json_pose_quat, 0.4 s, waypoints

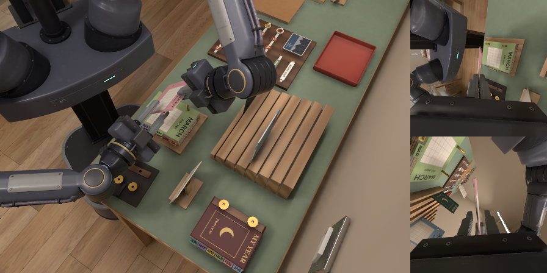R 390 109 990, -41 91 0, -65 -29 70, 25. L 412 172 1033, -64 -28 -71, 65 29 -70, 2. Base. Camera 827 -41 1654, -41 26 -87, 56 83 -1
{"right": {"position": [0.390, 0.109, 0.990], "rotation": [0.133, -0.403, 0.581, 0.695], "gripper": 0.025}, "left": {"position": [0.412, 0.172, 1.033], "rotation": [0.207, -0.505, -0.775, 0.318], "gripper": 0.002}, "base": [0.000, 0.000, 0.000]}

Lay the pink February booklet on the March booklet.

{"right": {"rotation": [0.133, -0.402, 0.582, 0.694], "gripper": 0.000}, "left": {"gripper": 0.000}}
